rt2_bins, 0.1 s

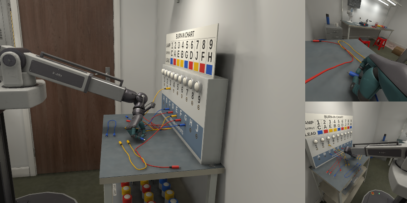R 625 -210 11, 27 -35 -90, -80 -61 0, 0, tips 18 37 103, 19 59 103, 7 33 70, -8 29 64, -17 31 56. Base. Camera 398 -1246 469, 26 94 -23, 97 -26 2

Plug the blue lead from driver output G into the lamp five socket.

0 128 128 128 128 128 128 254 128 128 128 128 128 128 128 128 128 128 128 128 128 128 128 128 128 128
